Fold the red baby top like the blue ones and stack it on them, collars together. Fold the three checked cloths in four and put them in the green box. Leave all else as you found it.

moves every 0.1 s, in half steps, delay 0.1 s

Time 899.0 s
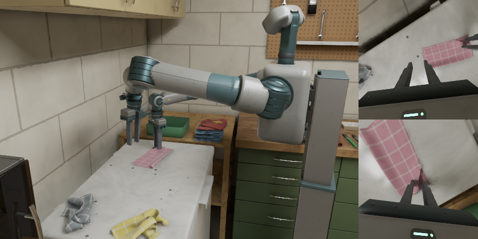C518 R472664633502600497449503586027e548587669 L447635577493600502556502583039e473538498

hold
R504504497
R504502497
R504502497
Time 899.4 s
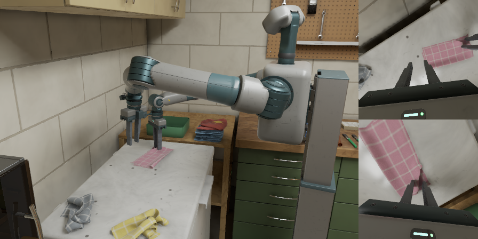C518 R472665633502600497449503586027e548587669 L447635577493600502556502583039e473538498

R502502500
R502502500
R502502500
hold
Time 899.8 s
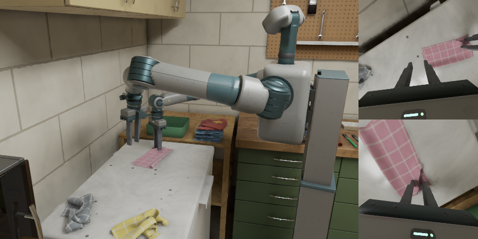C518 R472666633502600497449503586027e548588669 L447635577493600502556502583039e473538498

R502500500
R502500500
hold
R502500500
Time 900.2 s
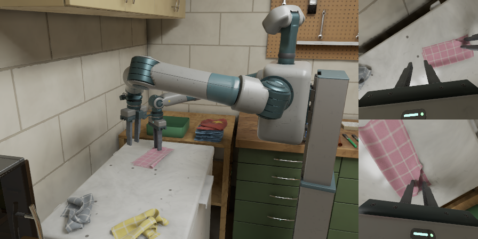C518 R472666633502600497449503586027e548588669 L447635577493600502556502583039e473538498

R502500500
hold
R502500500
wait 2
R504500499
hold
R502502500
hold
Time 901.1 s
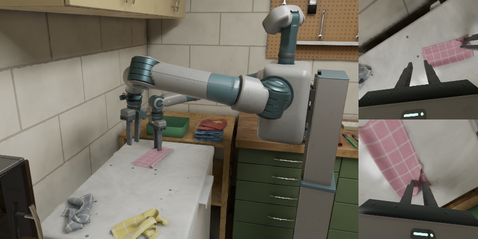C518 R472667633502600497449503586027e548588669 L447635577493600503556502583039e473538498

R502498500
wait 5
R502496498
R502496498500500500495
R504496497
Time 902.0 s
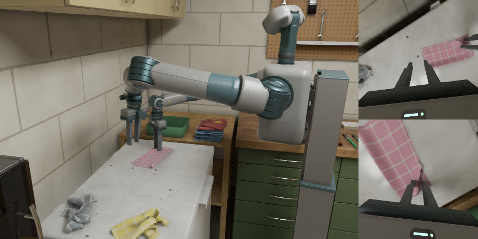C518 R472666633502600497449503586027e548588669 L447635577493600502556502583039e473538498

R505496495500500500494
R505496495
R505498493500500500495
R505498493
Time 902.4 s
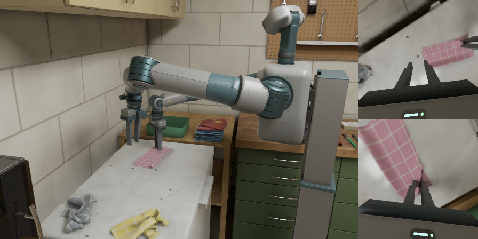C518 R472666632502600497449503586017e548588669 L447635577493600502556502583039e473538498

R507498493500500500496
R507498493
R507498493500500500495
R505498493
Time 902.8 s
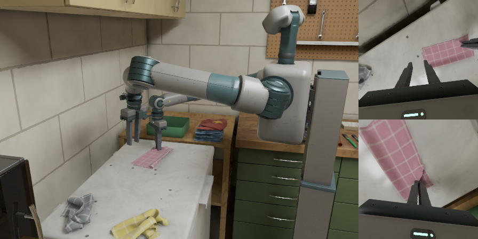C518 R473666631502600497449503586005e549588669 L447635577493600503556502583039e473538498

R505498493
hold
R503498495
R504498497
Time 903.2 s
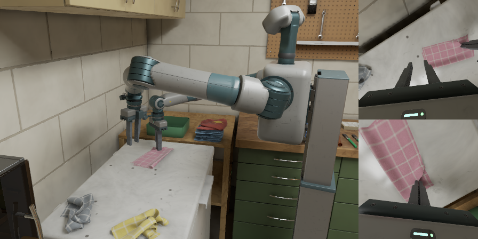C518 R474666630502600497449503586002e549588669 L447635577493600503556502583039e473538498

hold
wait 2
R502494500502500502500
R502492500505500503500
R502486498507500507500
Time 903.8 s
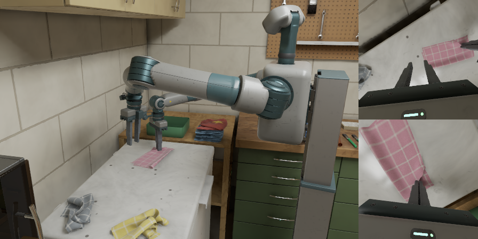C518 R474666630502600498449503586002e549588669 L447635577493600502556502583039e473538498

R504484497511500508500
R503480495514500510500
R505480495516500510500
R505478495516500510500
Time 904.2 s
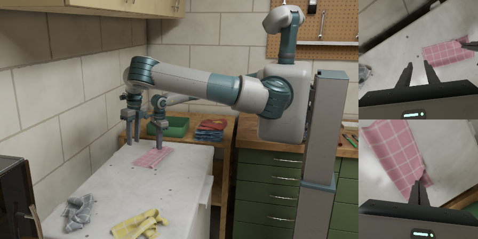C518 R474664630498600503449496586002e549587670 L447635577493600502556502583039e473538498

R503478495518500509500
R503480495520500511500
R505482495522500513500
R505482493522500513500
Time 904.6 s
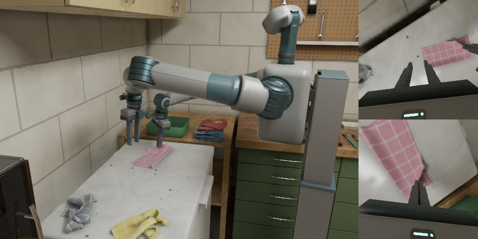C518 R474661629492599513449484585002e548584670 L447635577493600502556502583039e473538498

R505482495522500513500
R505482495522500513500
R505482495522500513500
R507484493523500515500
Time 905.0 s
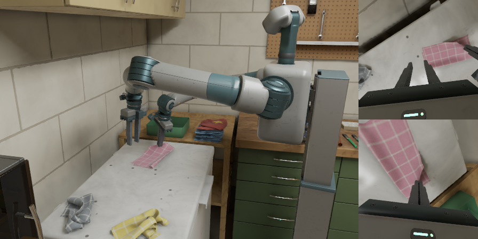C518 R475658628484595526451470582002e547583669 L447635577493600502556502583039e473538498

R507484493522500513500
R507486493522500513500
R505486495520502511500
R505490495516502510500
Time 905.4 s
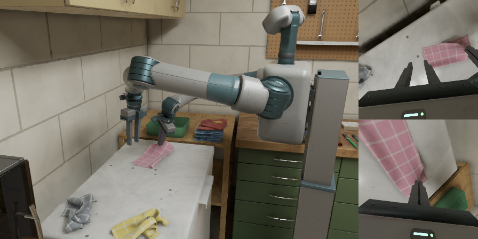C518 R475656627477590538454456577002e544582666 L447635577493600502556502583039e473538498

R503492495511500508500
R502494498507500505500
R502496500
hold
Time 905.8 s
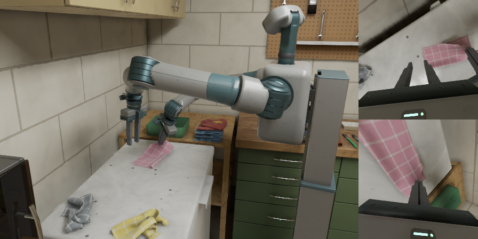C518 R476654626473585545457448573002e543581664 L447635577493600503556502583039e473538498

hold
R502500502502500502500
R501502504505500503500
R499504506509498505500
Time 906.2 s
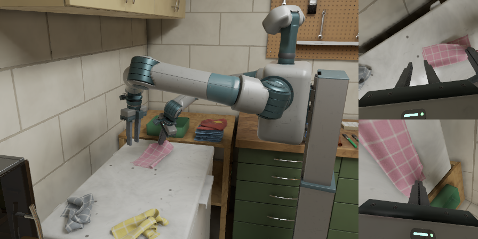C518 R476654627473585546457447573002e542581664 L447635577493600503556502583039e473538498

R497506509511498506500
R495506509513500508500
R495508509513500508500
R497510507516500510500e489502483
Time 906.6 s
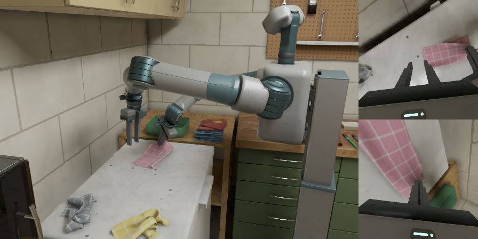C518 R475656628469580551459441569002e542582663 L447635577493600503556502583039e473538498

R499512506516500510500e487498482
R501512504513500508500e485492480
R502510502511500506500e485492480
R504512497507500505500e487496482
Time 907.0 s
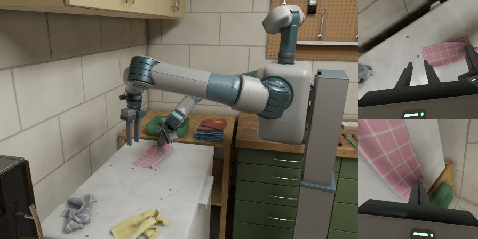C518 R474658629466574557462433564002e540582660 L447635577493600503556502583039e473538498

R505514493505500503500
R507514493505500503500
R507512493e492500487
R507510493e490494485
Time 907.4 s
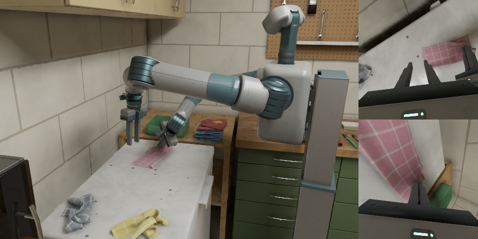C518 R475660628464572560463430561002e538582657 L447635577493600503556502583039e473538498

R507508491498500498500e490486489
R507508493e493488493
R505508495495500497500e498496498
R505506495495500497500
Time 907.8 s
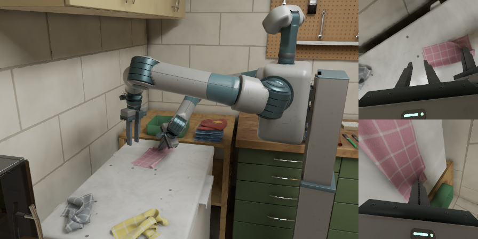C518 R475662627464572559463431562002e537580656 L447635577493600503556502583039e473538498

R505506495495500497500
hold
R504502497498500498500
R504500499
